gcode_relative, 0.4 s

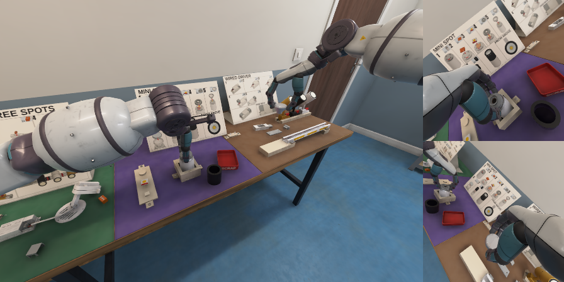R 800 -403 1035, 0 -1 -100, 72 70 -1, 41, tips 22 27 153, 33 89 154, 9 89 154. L 727 -1 901, -1 -2 -100, -100 -5 1, 38, tips 21 -28 153, 34 -87 155, 8 -86 154. Base. Camera 261 -16 1260, 82 -15 -56, -18 -98 0

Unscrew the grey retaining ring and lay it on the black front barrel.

T1 G91 G1 X0.0 Y0.0 Z0.0 A0.0 B0.0 C0.0 S26.7
T2 G91 G1 X-0.2 Y-1.4 Z0.6 A0.0 B-0.2 C26.5 S22.6
